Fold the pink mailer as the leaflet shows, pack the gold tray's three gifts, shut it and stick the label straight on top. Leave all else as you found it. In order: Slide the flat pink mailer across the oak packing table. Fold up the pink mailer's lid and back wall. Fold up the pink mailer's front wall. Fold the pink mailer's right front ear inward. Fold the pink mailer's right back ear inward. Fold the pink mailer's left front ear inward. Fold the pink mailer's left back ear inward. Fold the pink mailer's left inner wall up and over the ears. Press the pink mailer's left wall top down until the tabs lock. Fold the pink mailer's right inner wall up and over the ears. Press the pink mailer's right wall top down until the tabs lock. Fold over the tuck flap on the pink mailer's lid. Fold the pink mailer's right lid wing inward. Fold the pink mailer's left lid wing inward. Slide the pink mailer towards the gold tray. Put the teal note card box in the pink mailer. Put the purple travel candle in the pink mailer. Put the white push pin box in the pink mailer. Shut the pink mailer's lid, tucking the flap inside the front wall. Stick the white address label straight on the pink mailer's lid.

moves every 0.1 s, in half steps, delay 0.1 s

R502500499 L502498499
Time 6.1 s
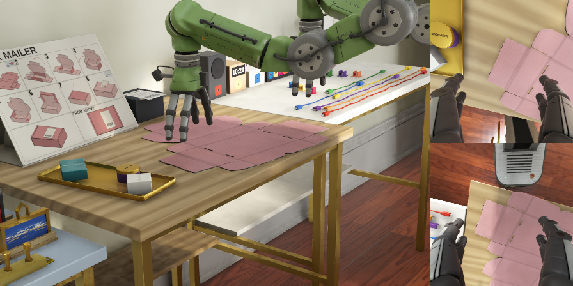C517 R557601702500600500461500408126t518426647i518574647m482574647r482426647e628558679 L478609637500600500539500592126t518574647i518426647m482426647r482574647e547562606

B497503497
R502498499 B491511489
B482522479
B474532470
B468541462
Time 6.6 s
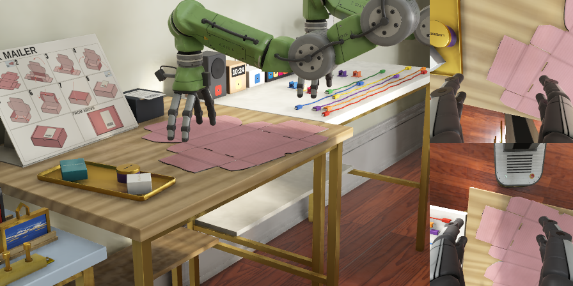C517 R562602699500600499457499410126t518426647i518574647m482574647r482426647e632558673 L480610636500600499543501590126t518574647i518426647m482426647r482574647e548562603

B464547457
B462549454
B462548454
B465545457
B469540462
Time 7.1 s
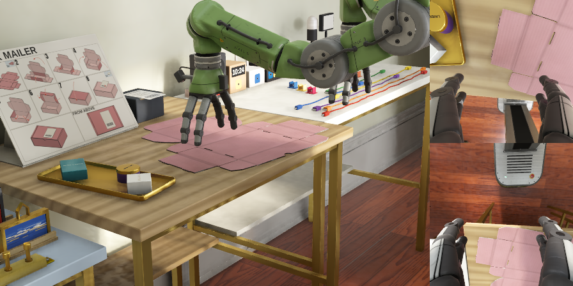C517 R582601674500600500443500418126t518426647i518574647m482574647r482426647e645558641 L491609626500600500557500582126t518574647i518426647m482426647r482574647e552562585

B476531470
B483522479
B491511490
hold
hold
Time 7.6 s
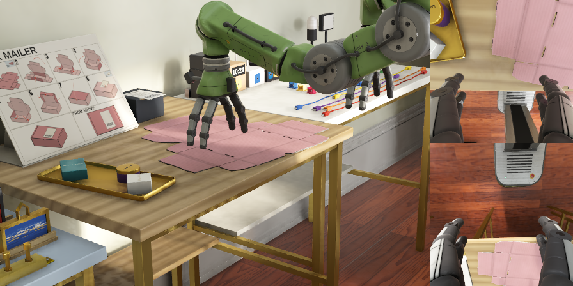C517 R589601661500600500436500423126t518426647i518574647m482574647r482426647e651558620 L495609621500600500564500577126t518574647i518426647m482426647r482574647e552562573

hold
hold
hold
hold
R502500499
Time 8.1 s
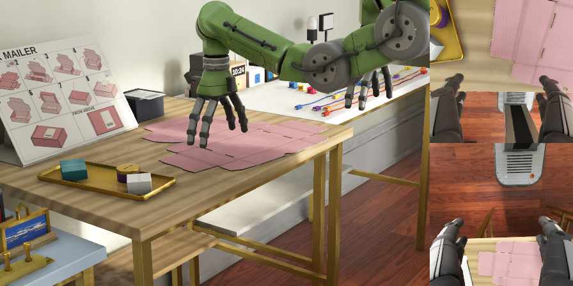C517 R589601662500600500436500423126t518426647i518574647m482574647r482426647e651558620 L495609622500600500564500577126t518574647i518426647m482426647r482574647e552562573

R503504510504498499500
R506508523509496495500
R510512538516492492500
R513514551522490490500
R518514563529486484500
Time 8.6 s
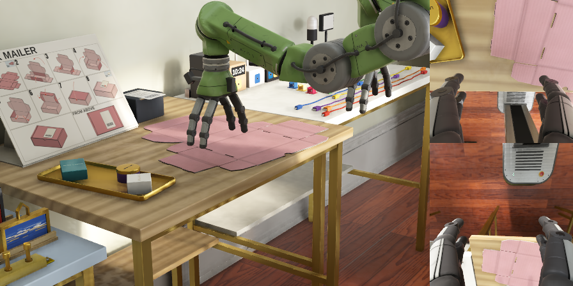C517 R591603669504600509440509421126t518426647i518574647m482574647r482426647e650559620 L495609622500600500564500577126t518574647i518426647m482426647r482574647e552562573

R519512577535482482500
R521508589538478477500e486524509 Le498498501
R521500602544476472500
R518488611549472465500
R514474615551468458500
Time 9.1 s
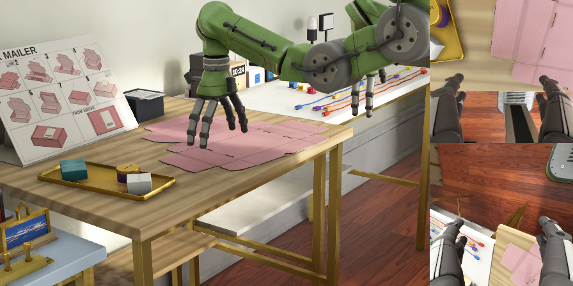C517 R596605694519588543461547421126t518426647i518574647m482574647r482426647e647563623 L495609622500600500564500577126t518574647i518426647m482426647r482574647e552562573

R507458616555464453500
R497442616557460446500
R484426611557460441500
R470410602559460434500
R454400589560460428500
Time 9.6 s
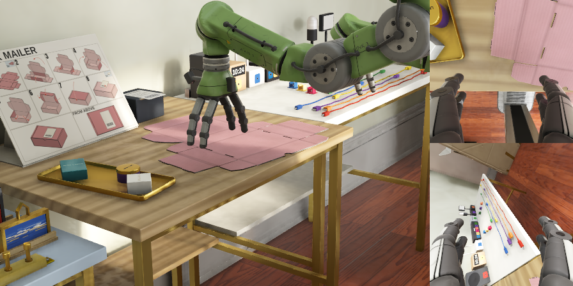C517 R595589726530543585518585450126t518426647i518574647m482574647r482426647e640567627 L495609622500600500564500577126t518574647i518426647m482426647r482574647e552562573

R434396571559460424500
R412398553558458422500
R390406536555456422500
R371418519549456424500
R362430504544456431500
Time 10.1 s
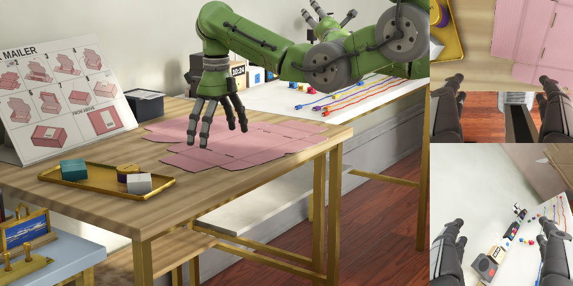C517 R572562742502482598581558510126t518426647i518574647m482574647r482426647e633570633 L495609622500600500564500577126t518574647i518426647m482426647r482574647e552562573

R357440492539454434500
R358456484535454438500
R365474476530454439500
R375492473526456437500
R385510472524460434500
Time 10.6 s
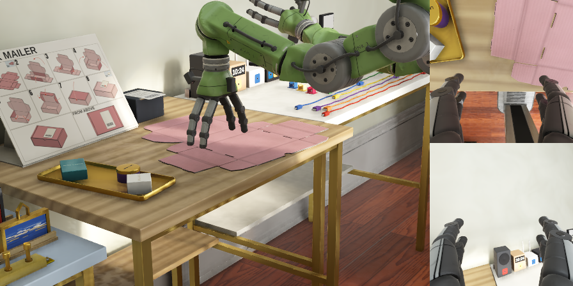C517 R529550738444468576582490556126t518426647i518574647m482574647r482426647e624569641 L495609622500600500564500577126t518574647i518426647m482426647r482574647e552562573

R398528472523464433500
R415544474520466432500e474530529 Le498498501
R434556479517470432500
R448560480515470433500
R468568490514476435500
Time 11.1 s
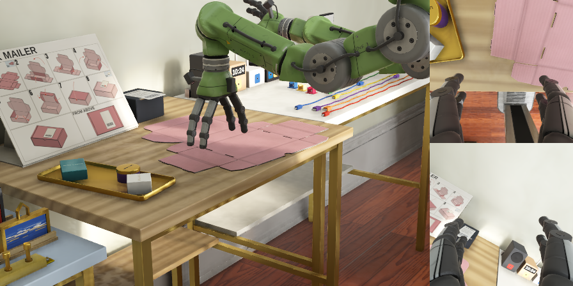C517 R508562732416497554546443568126t518426647i518574647m482574647r482426647e619572646 L495609622500600500564500577126t518574647i518426647m482426647r482574647e552562573

R487570497512480436500 L502498499
R504570505509484436500
R518566509508488440500
R529562513507490442500
R538554515506492444500
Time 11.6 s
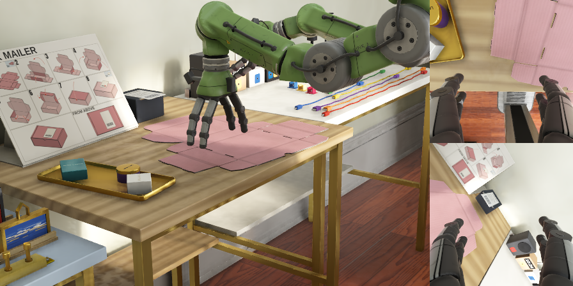C517 R507582733419540543496424565126t518426647i518574647m482574647r482426647e614567653 L495609622500600500564500577126t518574647i518426647m482426647r482574647e552562573

R545546517504494448500
R548538518503496453500
R548530518504498458500
R548522518503498462500
R545518515501500466500
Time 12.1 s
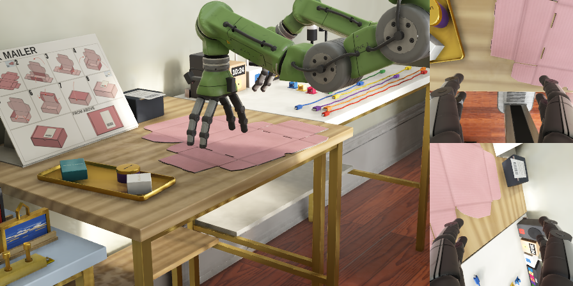C517 R520594738442570542461431560126t518426647i518574647m482574647r482426647e611561657 L495609622500600500564500577126t518574647i518426647m482426647r482574647e552562573

R540512514503500472500
R533508509502500477500
R528504506500500482500
R519500505500502487500
R511500501
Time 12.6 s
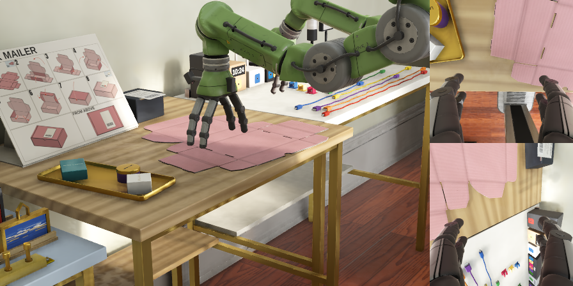C517 R530597741458580543446440559126t518426647i518574647m482574647r482426647e610558660 L495609622500600500564500577126t518574647i518426647m482426647r482574647e552562573

R504498499500500497500
hold
R502498499
hold
hold
hold
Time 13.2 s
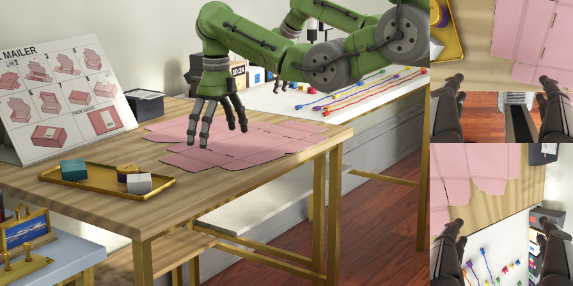C517 R530598741460581543445441560126t518426647i518574647m482574647r482426647e609558660 L495609622500600500564500577126t518574647i518426647m482426647r482574647e552562573

hold
R503496497
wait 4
L496500495498498504500
L488502492496494508500
L479504486492490512500
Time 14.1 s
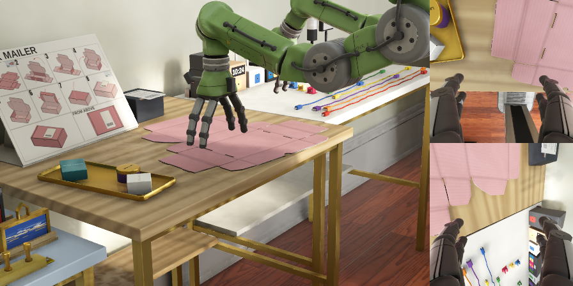C517 R531597741460581543445441560126t518426647i518574647m482574647r482426647e609558660 L494609622499600499563501577126t518574647i518426647m482426647r482574647e553562573

L468502482490488519500
L458502477487484526500
L450500474485480533500
L443494471485478538500
L435484471485476545500
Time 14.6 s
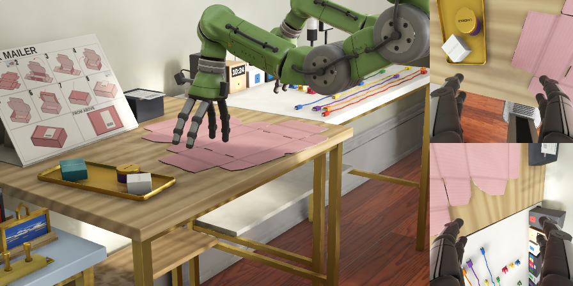C517 R531597741460581543445441560126t518426647i518574647m482574647r482426647e609558660 L484610617481597488550520584126t518574647i518426647m482426647r482574647e553564574

L429476470486476553500
L425464474487478560500
L422448481492480566500
L424432489496484571500
L430418503498490577500
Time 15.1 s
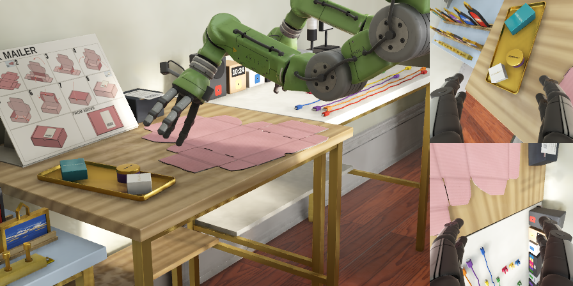C517 R531597741460581543445441560126t518426647i518574647m482574647r482426647e609558660 L463602609442576470514546587126t518574647i518426647m482426647r482574647e554567575

L438406519502498581500
L448392540506508583500
L460384561504522581500
L469384579497536575500
L476398591485546564500e498502504
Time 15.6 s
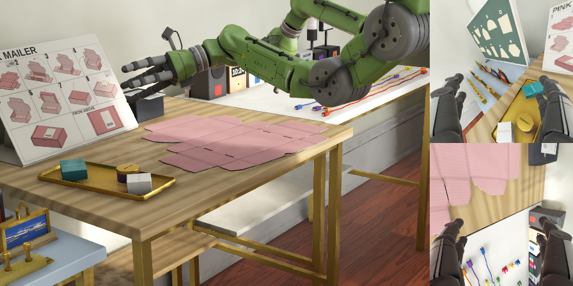C517 R531597741460581543445441560126t518426647i518574647m482574647r482426647e609558660 L445571619404514475483541590126t518574647i518426647m482426647r482574647e556571577

L478418600472550551500e489496506
L483436606463550540500e482494507
L494450613458552534500e479496506
L506456619460556530500e479492506
L518466620461556524500
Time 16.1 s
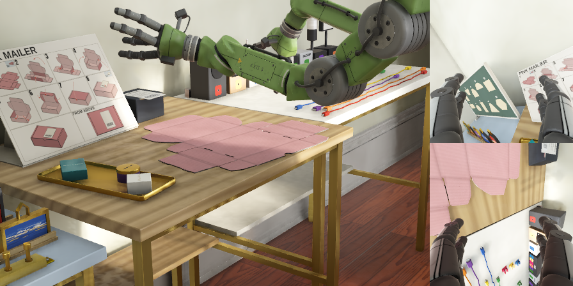C517 R531597741460581543445441560126t518426647i518574647m482574647r482426647e609558660 L441553646404476517500559581126t518574647i518426647m482426647r482574647e553570579

L528480617460554517500
R502498499 L535502606458552511500
L534524593455548505500
L532540577452544501500e476488509
L530552558451538496500e478488510
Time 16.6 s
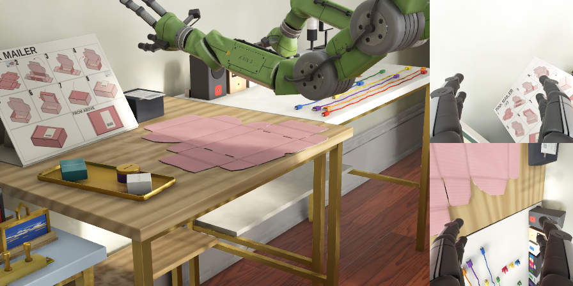C517 R531597742460581543445441560126t518426647i518574647m482574647r482426647e609558660 L448551677427480566521585549126t518574647i518426647m482426647r482574647e548567581

L523566538450530492500e479488509
L519570520448524490500e479488509
Re497498503 L513574503449518488500e479490509
Re497494503 L506572488450514486500e479488509
L501570476450508486500
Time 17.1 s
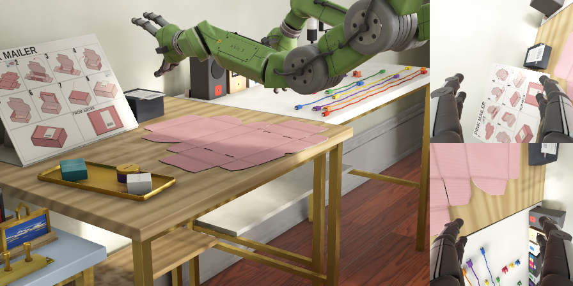C517 R531597742460581543445441560126t518426647i518574647m482574647r482426647e609558660 L454572687448524582535593495126t518574647i518426647m482426647r482574647e543564584

L498566466454504488500
L497558458457500488500
L493548454461498490500
L492540452464496491500
L492534455468496492500
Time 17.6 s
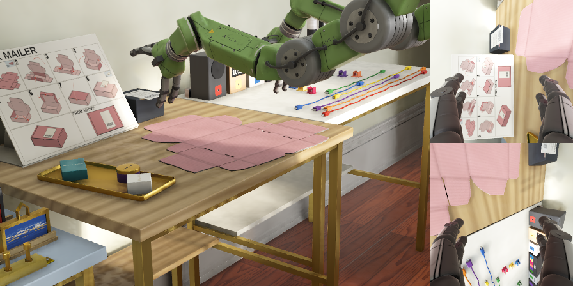C517 R531597741460581543445441560126t518426647i518574647m482574647r482426647e609558660 L453588678454556569543582462126t518574647i518426647m482426647r482574647e540561584

L494526461474496493500
L497520464478494495500
L496512470483494495500
L498508478487496497500
L500502487
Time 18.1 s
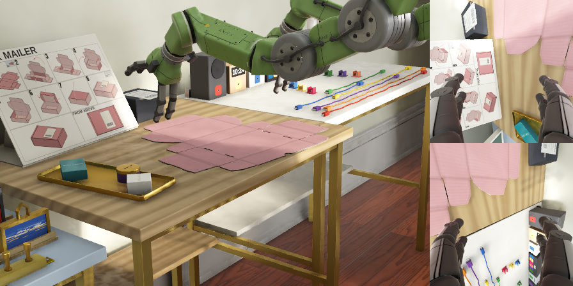C517 R531597741460581543445441560126t518426647i518574647m482574647r482426647e610558660 L451596667455573551550568447126t518574647i518426647m482426647r482574647e538558585

hold
hold
L502498499
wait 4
L503496497
hold
hold
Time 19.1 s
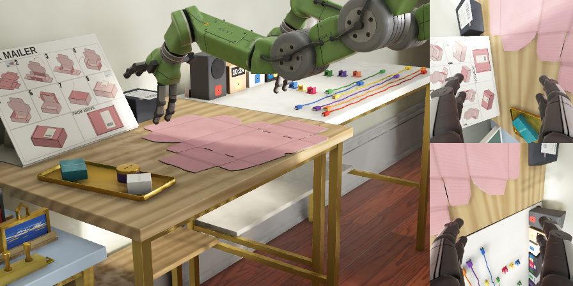C517 R531597741460581543445441560126t518426647i518574647m482574647r482426647e610558660 L451596666455574549550567446126t518574647i518426647m482426647r482574647e538558585

hold
R494538508e494492508 L495538507e492484509
R488578517 L489578514
R492598512 L493598511
R500594503501500502500 L501594502
R506568495 L506568495
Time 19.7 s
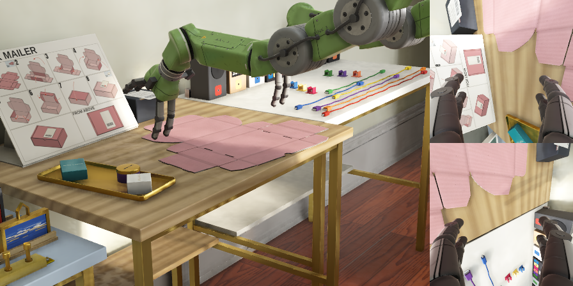C517 R529613744460581543445442560126t518426647i518574647m482574647r482426647e608559662 L449612669455575549551567445126t518574647i518426647m482426647r482574647e536557587

R509538492 L508538491
R506514492 L506514492
L506510495
R502510499 Lr500503499
Rt500497499r500497499 Lt500503499
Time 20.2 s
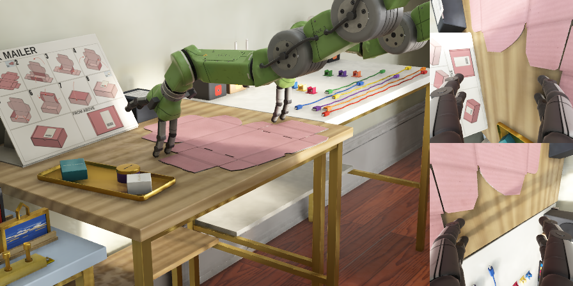C517 R530620743460580543445441559126t518428647i518574647m482574647r482428647e608560661 L450618668454574549550567446126t518571647i518426647m482426647r482571648e536558587

R503510497r500497499 L505508496t500504498r500504498
R508508491t500497499r500497499 L513508487r500505498
R515506483r500496499 L521506478t500505498
R516506479t500496498r500495498 L523504471500498500500t500506498r500506498
R514506476500498500500t500495498 L519504466500496500500r500507497
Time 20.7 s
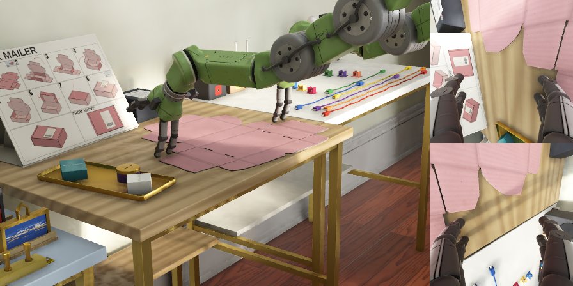C517 R531620742460581543445441559126t518428647i518574647m482574647r482428648e610562659 L452618666455574549551567446126t518572647i518426647m482426647r482571647e540561584

R510506474500496500500r500494497 L515506462500496500500
R506506472500496500500 L517506458500496500500t500505499
R503506466500494500500r500495498 L519506451497494500500r500505498
R504506461500492500500 L524506447497494500500t500505498
R508506460500492500500 L528508446498494501500r500504499
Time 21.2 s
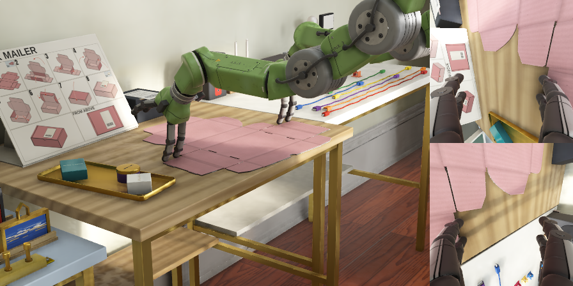C517 R532620736459581542443441557126t518426647i518574647m482574647r482426646e613564656 L456618657453574547553567448126t519573647i518426647m482426647r482575646e545566578

R513506459500494500500 L531508446500494500500
R516506459500494500500 L531508446500494500500t499504498r500503499
R517506461500494500500 L531508449500494500500t499504498r500503499
R515506462500494500500 L531508449497494500500
R515506462498494501500r500498499 L531508449497494500500
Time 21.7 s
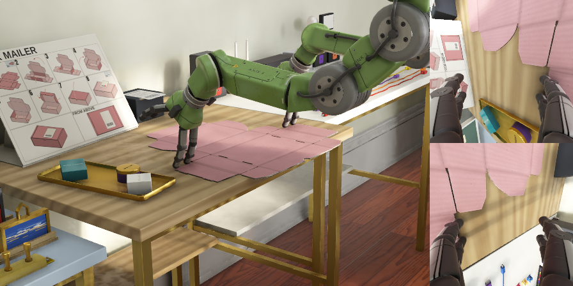C517 R535620726456581539439441553126t518426647i518574647m482574647r482425646e620568647 L464618643450574544556567451126t518574646i518426647m482426647r482574647e557573567

R514506463498494501500 L529508450r500504498
R513506466500496500500 L527506454500496500500
R512506470t501496499 L524506460500496500500
R510506474500498500500r500498499 L519506466
R506506482 L512508477
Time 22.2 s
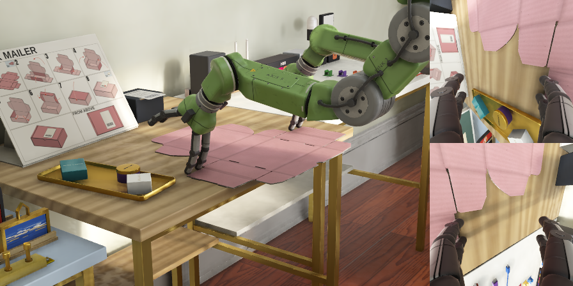C517 R538620718454581538438441551126t518426647i518574647m482574647r482425646e624570643 L470618633448574542558567453126t518574646i518426647m482426647r482574647e565576561

hold
Rr500499500
Rt500496498
R503502497498500501500t500500499i500497500m500497500r500504501 L504502499496500498500t500499500i500503500m500503500r500500499
R501474502493504503500t500508499i500492500m500492500r500510500 L509482511484508493500t500492500i500508500m500508500r500492500
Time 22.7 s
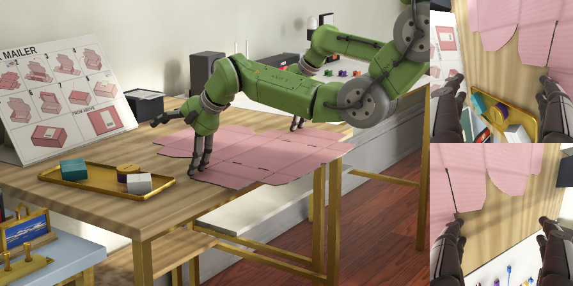C517 R538620717454581537437441551126t519426647i518574647m482574647r482425646e625570642 L471618630448574542558567453126t518574646i518426647m482426647r482574647e566576559

R497442505486510509500t500512500i500488500m500488500r500512500 L517458525471518487500t500488500i500512500m500512500r500488500
R499444506474520516500t500512500i500489500m500489500r500511500 L541464528466530489500t500489500i500511500m500511500r500488500
R506470501462526520500t500508500i500489500m500489500r500511500 L567492523465540495500t500492500i500504500m500504500r500496500
R507484497458528521500t500506500i500489500m500489500r500512500 L580508520466546499500i500504500m500504500r500496500
R506488495458530518500t500505500i500489500m500489500r500511500 L580508520467548501500t500498502i500512502m500512502r500487502
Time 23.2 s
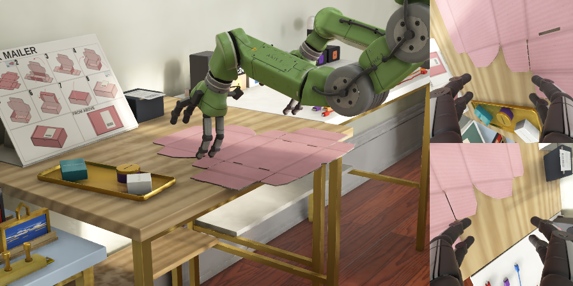C517 R538610717448582525457450575098t519442647i518556647m482556647r482444647e624566646 L484615636463588530543544421104t518559647i518439647m482439647r482561647e563572566

R506490495457530517500t500506500i500489500m500489500r500511500 L579510518469548497500t500505500i500501500m500501500r500498500
R506492495456530515500t500507500i500489500m500489500r500512500 L579510518471548496500t500499499i500500499m500500499r500500499
R506496495455528514500t500508500i500496500m500496500r500505500 L579510518472550494500t500490500i500513500m500513500r500487500
R506496495455528514500t500509500i500496500m500496500r500505500 L579512518474550493500t500498499i500499499m500499499r500502499
R508496494453528512500t500509500i500497500m500497500r500503500 L579512521474552490500t500501500
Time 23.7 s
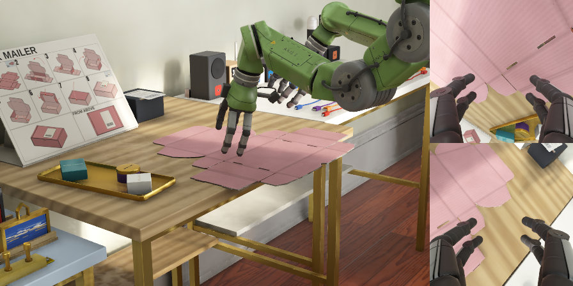C517 R539608716442581508483479596077t519451647i518544647m482544647r482457647e624563650 L503617641476595519507522403089t518555647i518449647m482449647r482551647e566571568

R508498494454528509500t500503500i500490499m500490499r500510499 L578510519477552490500r500508499
R506496495455528508500t500517498i500469493m500469493r500531493 L579510518478552489500
R506496495454528507500t500502500i500500499m500500499r500499500 L579512518480552488500
R506496495453526505500i500508501m500508501 L578512519481552487500
R506498492451526504500 L575514516483550485500
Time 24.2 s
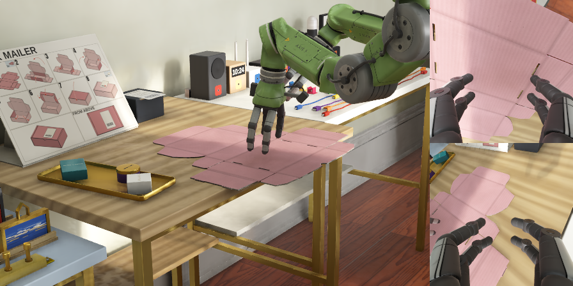C517 R541608714435575490510522597049t519464646i518529645m482529645r482471645e624559655 L525621646491599507461503408099t518558647i518443646m482443646r482557646e567568574

R506498492450526502500t500498500 L560522513489540486500
R506498492454522501500r500498500 L542532507492528491500
R505496496472514500500 L520538502496514495500
L507536499502504499500
L502522496508500506500
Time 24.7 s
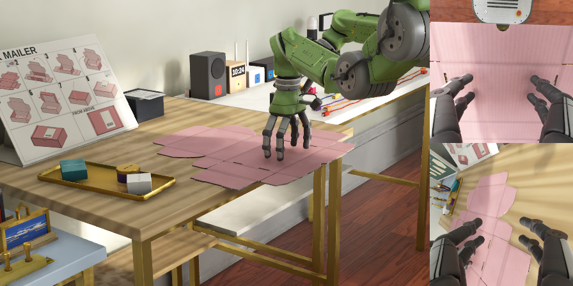C517 R542607713431568476526554580064t519460647i518540647m482540647r482460647e623556661 L537629649499600499437499422099t518558647i518443646m482443646r482557646e568568578

L503506495511500514500
L504504492512500518500
R499500498 L504504492515500519500r500501500
L505504493516498520500i500499501
L505506493515498519500
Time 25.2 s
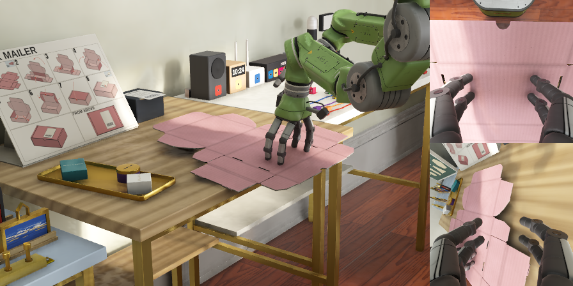C517 R542607713431568476526554580064t519460647i518540647m482540647r482460647e623555661 L537630649487598511437500422100t518558647i518442646m482443646r482558646e573572571

L505506493515500519500
R493502498498500501500 L505506493512500518500
R465518498489496509500 L503506495507500512500
R432534496480492514500
R417538490476492515500 Le502514496
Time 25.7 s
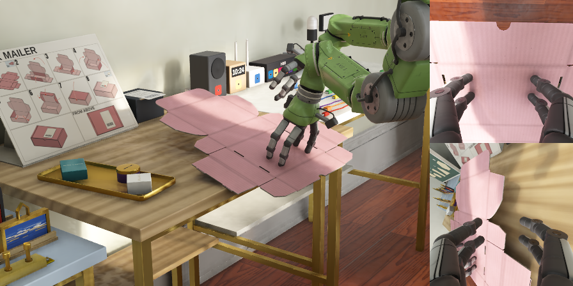C517 R537610712429564471522559577064t519460647i518540647m482540647r482460647e621555664 L538629648474594522437500423100t518558647i518442647m482443646r482558646e577576561

R418534479479494515500 Lr500499500
R425524455483496514500 L497504497500498503500
R435514439486496511500
R455510436489496512500 Lr500499501
R476508442492496512500 Lr500499501
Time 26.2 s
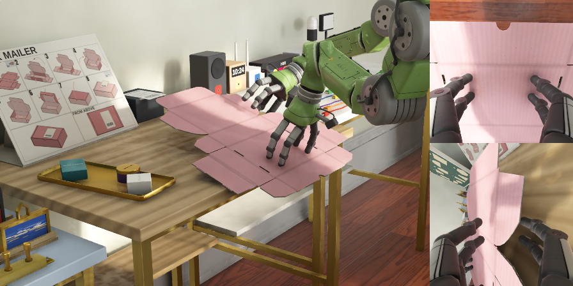C517 R517617702425549456510574566064t519460647i518540647m482540647r482460647e607552674 L538630648474594522437500423100t518558647i518442647m482443646r482558646e578576561

R494508451494498512500
R504504463497498513500 Lt500500499
R505504478 Lr500499500
hold
R501504492
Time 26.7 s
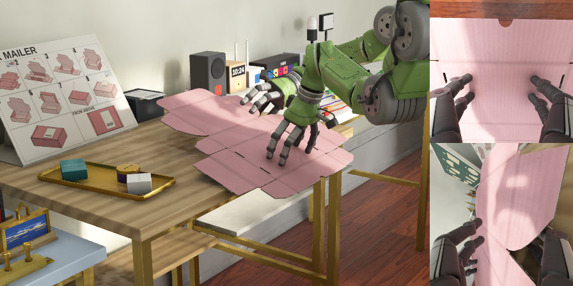C517 R516618693422541453501577564064t519460647i518540647m482541647r482460647e608556669 L538630648474594521437500423100t518558646i518442647m482443646r482559647e578576561

Lt500500501
L497504500499498498500r500498500
Rm500499500 L496508501492498491500
L493510503485498481500r500497500
L491512502480498478500i500501500
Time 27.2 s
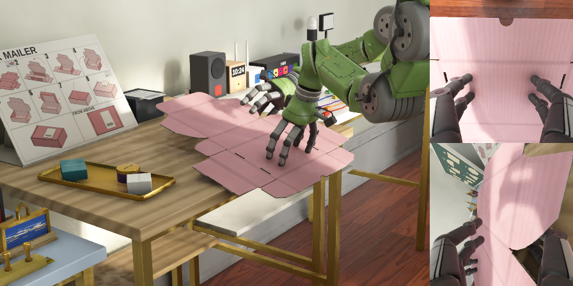C517 R516617693422541453501577564064t519460647i518540647m482541646r482460647e608556669 L538630648478596518437500423101t518558647i518442647m482442646r482559646e577576563

Rm500498500 L491516502478498476500r500496501
Re503502495 L491518502480498475500e469488556
R502500496501500502500 L491520502481498477500
R506494492515492509500 L494522499486498486500t500499499m500500501r500495502
R513488487530482514500
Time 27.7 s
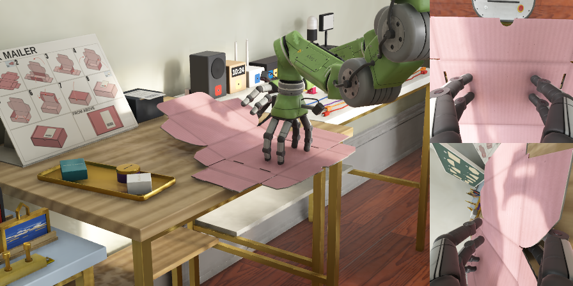C517 R516618692422540452499576565066t519460647i518542647m482540646r482460647e608556669 L537630649498600502437500422100t518558647i518442646m482442646r482560645e569571577

R516484485538476518500i500497500
R519482485538474521500 Lm500500502r500494502
R523480484538470521500i500495500m500501500 L499522493497500497500t500501501r500493503
R529478484538468518500i500494500
R531478485537466517500i500493500 Li500499500
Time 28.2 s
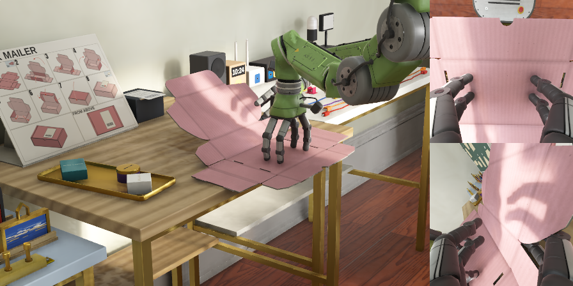C517 R523614687427544448468546583069t519460647i518545646m482540647r482460647e614561663 L537629649498600502438500422100t518558647i518443647m482442647r482560646e569571578

R534480485535464518500i500492500 Lr500492502
R534484485535464518500i500491500
R533490483536464519500i500490500m500499500 Lr500491502
R535496482536462519500i500490500
R535500482536462519500i500489500m500498500
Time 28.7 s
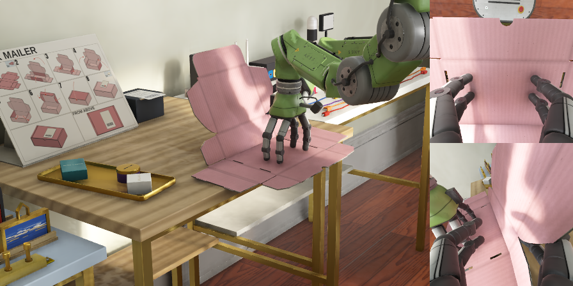C517 R534611684435549442439512578068t519460647i518544647m482542647r482460647e619563660 L537629650498600502438500421101t518559647i518442647m482442647r482560647e569571578

R533506481536464519500 Lm500499501r500490502
R535510479536466519500i500488499
R534514478538470521500m500498500
R530518480535474521500i500491499 L505522491
R521514488521484514500i500494500m500501500 Li500501500r500491501
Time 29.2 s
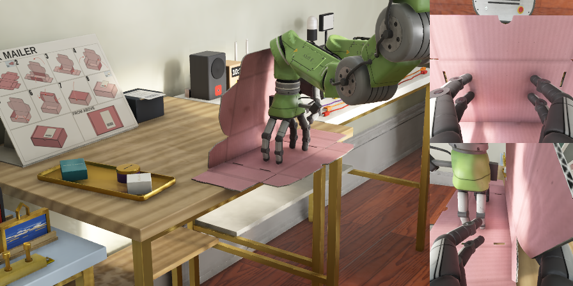C517 R542614680440554441422479559062t519460647i518537646m482540647r482460647e623566655 L536630650498600502438500422101t518558647i518441646m482442647r482558647e568571578

R505506496505494503500m500501500
R482492507487508490500
R464480516472520479500i500491499 Lt500500499
R457480520467528475500 Li500502501
R455486518467530475500i500497499 Lm500500499
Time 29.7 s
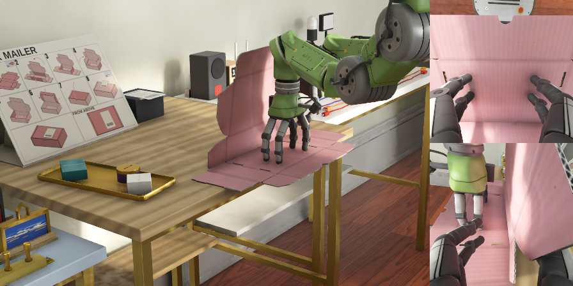C517 R537612682439553440426491567059t519460647i518535646m482541647r482460647e620564658 L536630650499600502438500422101t518558646i518441646m482441647r482558646e568570578

R459492516468532477500i500499500
R461498516470534478500i500502500 Lt500500501i500503501
R463504515468534480500i500503501
R461508516466534481500i500504500
R463516515466534481500i500504500 Li500503501
